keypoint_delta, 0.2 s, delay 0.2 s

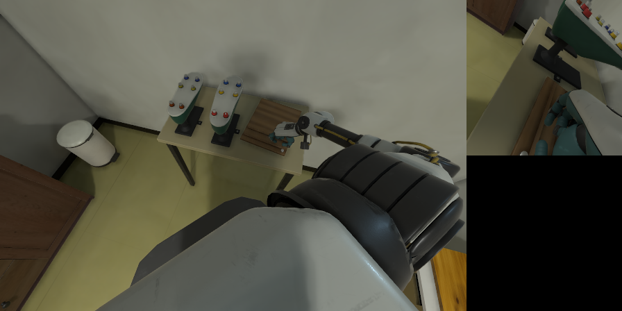R 206 724 456, 0 100 0, -90 0 43, 12, tips 17 28 106, 18 66 108, 6 44 74, -10 40 66, -22 39 60. Base. Head -33 61. Camera 785, 0 88 48, 100 0 0

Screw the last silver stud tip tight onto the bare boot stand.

R524537493496499505501499495t500500500i500500500m500499500r500500499l500500500 B500500500
